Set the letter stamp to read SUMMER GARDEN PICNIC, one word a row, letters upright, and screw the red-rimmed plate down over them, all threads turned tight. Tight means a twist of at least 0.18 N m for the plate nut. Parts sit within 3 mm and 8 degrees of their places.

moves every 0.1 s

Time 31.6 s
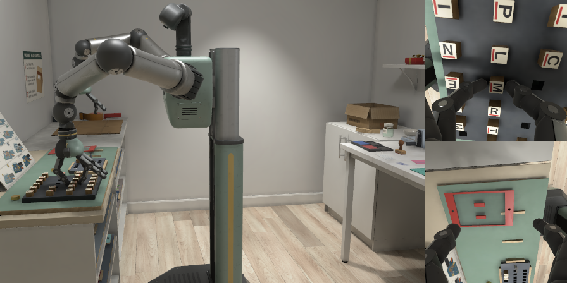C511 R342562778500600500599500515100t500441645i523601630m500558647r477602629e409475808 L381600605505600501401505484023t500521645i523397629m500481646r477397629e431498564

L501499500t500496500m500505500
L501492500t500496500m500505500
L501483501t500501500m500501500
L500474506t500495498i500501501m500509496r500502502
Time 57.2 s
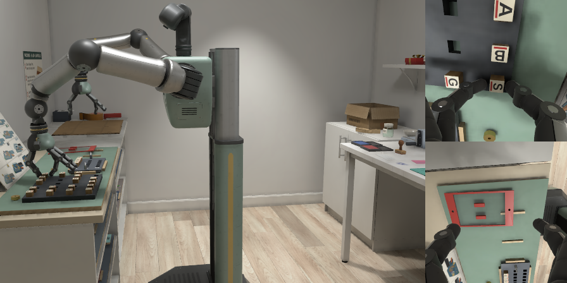C511 R342562778500600500599500515100t500441645i523601630m500558647r477602629e409475808 L347600634505600501401505484024t500522645i523397629m500480646r477398629e401496598

hold
hold
hold
L501500500t500497500m500503500
L501501499t500496500m500504500
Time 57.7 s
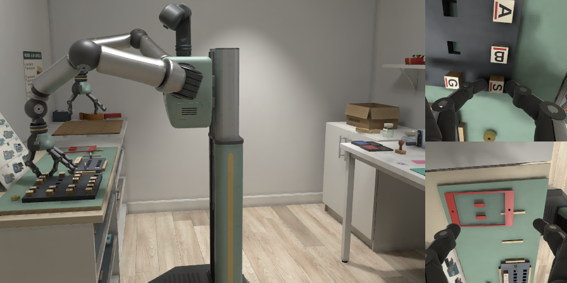C511 R342562778500600500599500515100t500441645i523601630m500558647r477602629e409475808 L347600634505600501401505484022t500521645i523397629m500481646r477398629e401496597

Lm500504500
L502498499t500496500m500505500
L502491500t500496500m500505500
L502482501t500500501m500501500
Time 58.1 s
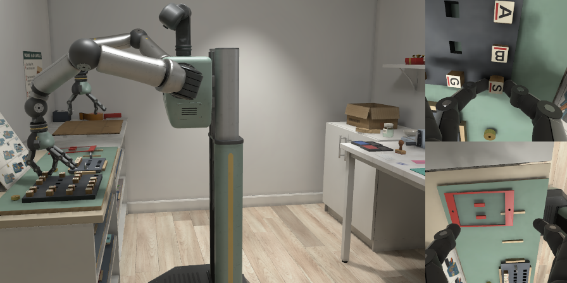C511 R342562778500600500599500515100t500441645i523601630m500558647r477602629e409475808 L347598634505600501401505484016t500518645i523397629m500484647r477398629e402496597

L504473506t500495498i500501501m500509496r500502502
L508470515t500489495i500504504m500518492r500505504
L515475529t500484493i500508506m500523489r500506505
L521485542i500507506r500506505
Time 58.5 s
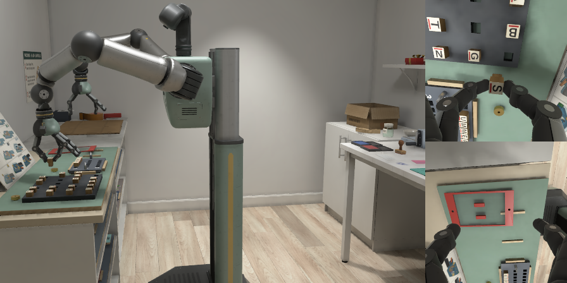C511 R342562778500600500599500515100t500441645i523601630m500558647r477602629e409475808 L351587643505600501401505484013t500517644i523403634m500486646r477402633e403490598

L523494547i500506505m500523490r500506505
L522499547i500507505r500507505
L521502542500500500500t500485494r500507504e490501522
L519505537r500507504e491501521
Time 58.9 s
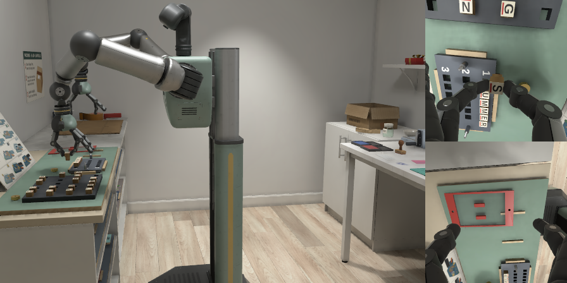C511 R342562778500600500599500515100t500441645i523601630m500558647r477602629e409475808 L360587663505600500401505484013t500517644i523410639m500486646r477410639e400489606

L514511527i500505503r500507504
L510516517i500505503r500507504
L506517509i500505503r500507504
L502514503i500504502r500507503
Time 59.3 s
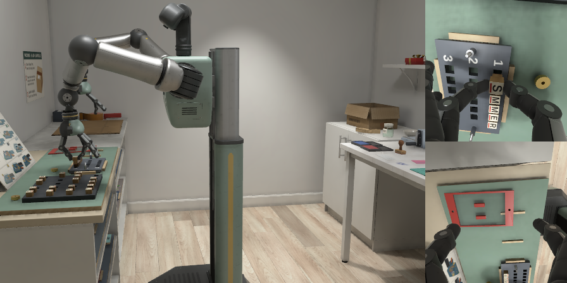C511 R342562778500600500599500515100t500441645i523601630m500558647r477602629e409475808 L363594670505600501401505484013t500517644i523415642m500486646r477418643e397492611

L501508500
hold
Li500503501r500501501
hold
hold
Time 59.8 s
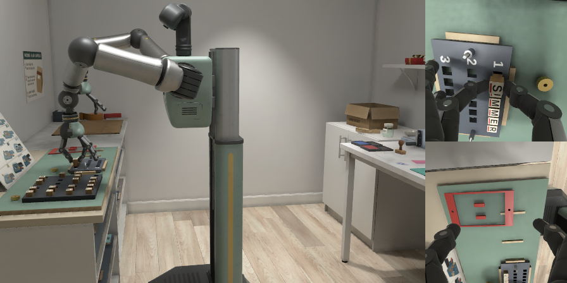C511 R342562778500600500599500515100t500441645i523601630m500558647r477602629e409475808 L363595670505600501401505484013t500517644i523420644m500486646r477422645e396494611

L501500498501501500500i500503501
L502501498501502500500
L502502499
L501502499
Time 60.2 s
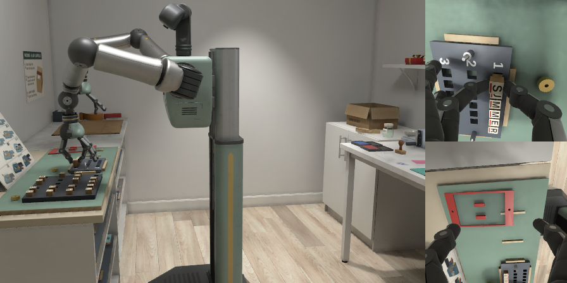C511 R342562778500600500599500515100t500441645i523601630m500558647r477602629e409475808 L364596669505600502401505486013t500517644i523422645m500486646r477422645e396494611

L501503499
L502503499
L502504500
L501504500
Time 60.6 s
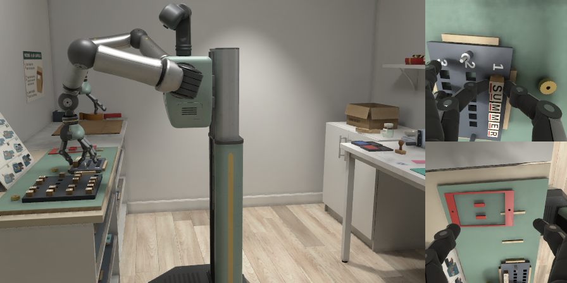C511 R342562778500600500599500515100t500441645i523601630m500558647r477602629e409475808 L364598669505600501401505486013t500517644i523422645m500486646r477422645e396495611

L501505499
L501504499
L501503499
L501502500
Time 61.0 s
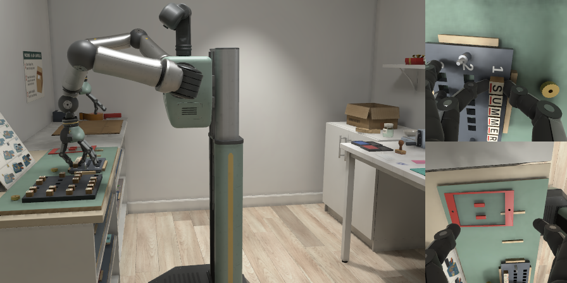C511 R342562778500600500599500515100t500441645i523601630m500558647r477602629e409475808 L364600669505600501401505486013t500517644i523422645m500486646r477422645e396496611

hold
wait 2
Lt500489496m500517493
L501499499t500496499m500506498
Lt500501500m500499500
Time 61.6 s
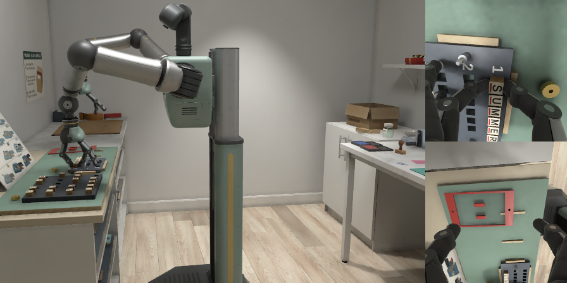C511 R342562778500600500599500515100t500441645i523601630m500558647r477602629e409475808 L364600669505600501401505486014t500517645i523422645m500485646r477422645e396497611

hold
L502498499t500501500
L502496499t500501500m500500499
L501490499t500503500m500498500
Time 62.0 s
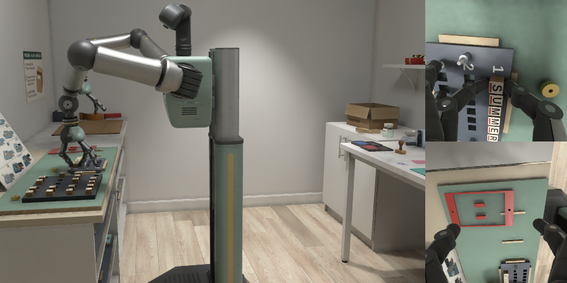C511 R342562778500600500599500515100t500441645i523601630m500558647r477602629e409475808 L364599669505600501401505486018t500519645i523422645m500484646r477422645e396496611

L501484499501501500500m500497500
L502482496500507500500t500503499
L504484493500514500500t500501500i500489494m500498500r500489494
L505487491500517500500t500501500i500483491r500486492
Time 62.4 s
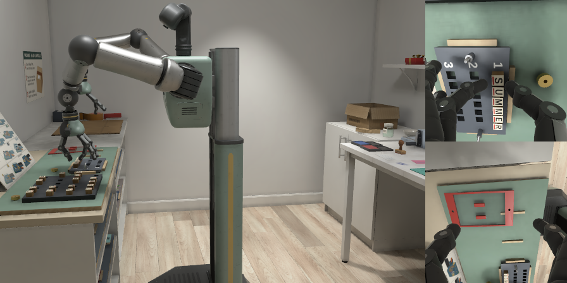C511 R342562778500600500599500515100t500441645i523601630m500558647r477602629e409475808 L364592668505600501400505496023t500521644i523421644m500481646r477420644e398492610

L506490488500518500500m500499500r500483490
L506493487500518500500i500487491r500487491e506489495
L506495486500518500500i500491493r500489492e506490495
L507496486500518500500i500493494r500493494e506492494
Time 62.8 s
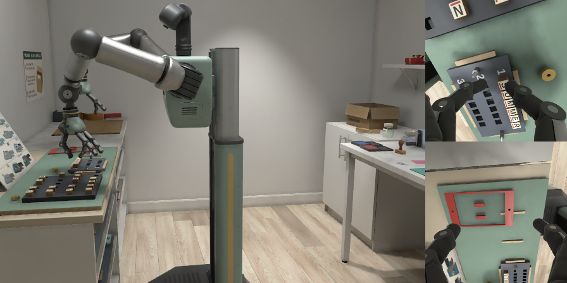C511 R342562778500600500599500515100t500441645i523601630m500558647r477602629e409474808 L366589663505600500403505523024t500522645i523402633m500480646r477403633e401487607

L507497486500518500500i500495496r500495496
L507498486500518500500
L507499485500518500500i500498498
L507499485500518500500
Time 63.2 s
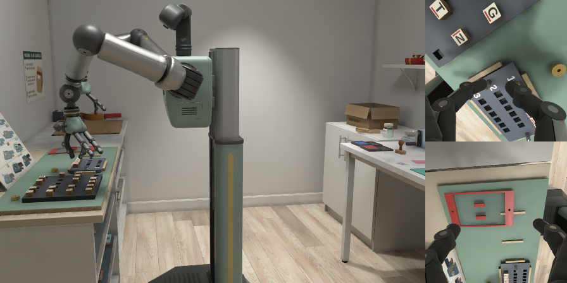C511 R342562778500600500599500515100t500441645i523601630m500558647r477602629e409475808 L369589657504600498413505549024t500522645i523398630m500480646r477397629e404484603

L507499485500518500500
L507499486500518500500i500498498
L507499486500518500500
L507500485500518499500
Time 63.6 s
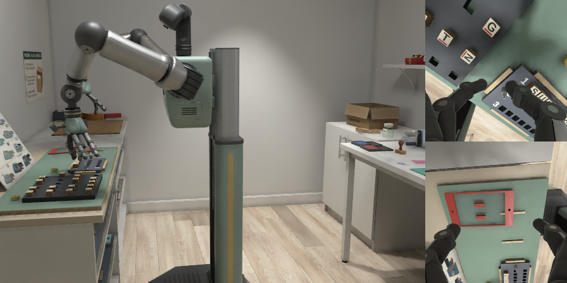C511 R342562778500600500599500515100t500441645i523601630m500558647r477602629e409475808 L371588651503600497429504571024t500522645i523400631m500480646r477397629e407482599

L507501485500518499500
L507501486500518500500e506494495
L507501486500518501500
L507503486500518500500
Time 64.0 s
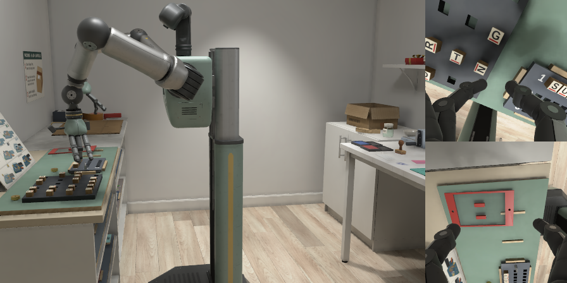C511 R342562778500600500599500515100t500441645i523601630m500558647r477602629e409474808 L374589645503600496452505587024t500522645i523400631m500480646r477397629e410480595

L506505486500518500500
L506507487500518500500e503507490
L506509489500517500500e501513488
L505513492500513500500e498514491
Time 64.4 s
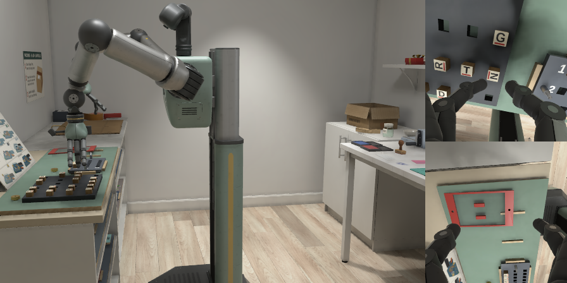C511 R342562778500600500599500515100t500441645i523601630m500558647r477602629e409475808 L376592640501600495476505597024t500522645i523400631m500480646r477397629e411482591

L503517494500508500500
L502517497500504500500
L502513499
L501507500
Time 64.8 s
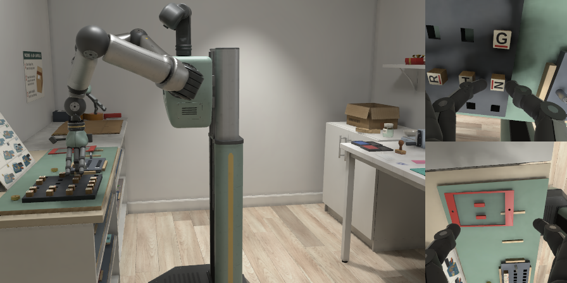C511 R342562778500600500599500515100t500441645i523601630m500558647r477602629e409475808 L376599638501600495485505599024t500522645i523400631m500480646r477397629e410487590

hold
hold
hold
L501500500t500497500i500498498m500503500
Lt500496500m500505500
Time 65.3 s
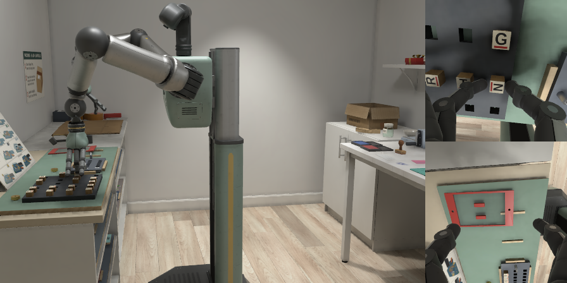C511 R342562778500600500599500515100t500441645i523601630m500558647r477602629e409475808 L376600638501600495484505599022t500521645i523400631m500481646r477397629e409487590

Lt500496500
L501498500t500496500m500505500
L501491499t500501500m500502500
L501483500500499500500t500495499i500498498m500509497r500501501
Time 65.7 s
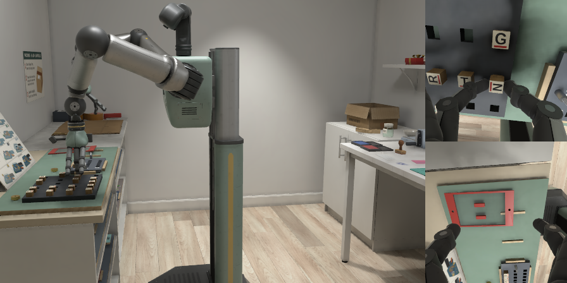C511 R342562778500600500599500515100t500441645i523601630m500558647r477602629e409475808 L376598638501600495484505599017t500519645i523400632m500484647r477397629e410487590

L501477503500495500500t500489496i500501501m500517492r500504503
L500474507500490500500t500484493i500505504m500523489r500507506
L499478513500486500500i500507505m500521490
L498484519500483501500t500484494i500507505m500522490r500506505
